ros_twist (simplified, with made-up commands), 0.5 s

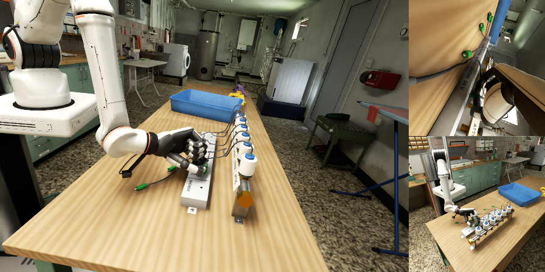R 636 -176 59, 88 -28 -38, 31 95 2, 0, tips 23 52 154, 30 80 157, 9 65 88, -15 61 79, -32 59 72. Base. Camera 538 -714 421, 12 90 -42, 99 -7 12

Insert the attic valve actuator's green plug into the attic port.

twist: {linear: {x: -0.004, y: -0.006, z: -0.003}, angular: {x: 0.22, y: -0.07, z: -0.01}}
gripper: {position: 0.000}
thumb: {thumb_x: 0.003, thumb_y: 0.017, thumb_z: -0.011}
index: {index_x: 0.004, index_y: -0.015, index_z: -0.012}
middle: {middle_x: 0.000, middle_y: 0.000, middle_z: 0.000}
ring: {ring_x: 0.000, ring_y: 0.000, ring_z: 0.000}
little: {little_x: 0.000, little_y: 0.000, little_z: 0.000}
cmd_vel: {linear: {x: 0.000, y: 0.000}, angular: {z: 0.000}}
